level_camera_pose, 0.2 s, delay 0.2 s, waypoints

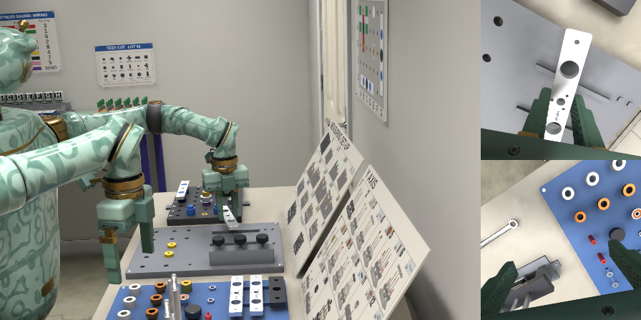R -211 432 946, -1 100 0, 30 0 95, 110. L -64 544 1441, 0 100 0, 97 0 23, 25. Base. Camera 599, -2 27 96, 100 6 0
R447608487499600500530500595110 L484636610500600500597500523025 B500500500

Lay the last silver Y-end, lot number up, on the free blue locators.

R447608486 L480635619500600500587500550000
